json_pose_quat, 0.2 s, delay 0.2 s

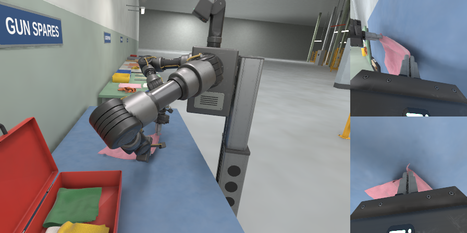R 312 -125 842, 4 8 -100, -91 42 0, 3. L 297 136 847, 0 -79 -62, 0 62 -79, 2. Base. Camera 70 1039 1351, 12 -94 -32, -99 -15 7
{"right": {"position": [0.312, -0.125, 0.842], "rotation": [0.038, -0.540, 0.840, 0.022], "gripper": 0.003}, "left": {"position": [0.297, 0.136, 0.847], "rotation": [0.001, -0.002, -0.899, 0.437], "gripper": 0.002}, "base": [0.000, 0.000, 0.000]}

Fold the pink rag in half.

{"right": {"position": [0.276, -0.125, 0.821], "rotation": [0.039, -0.515, 0.856, 0.021], "gripper": 0.000}, "left": {"position": [0.260, 0.136, 0.827], "gripper": 0.000}}
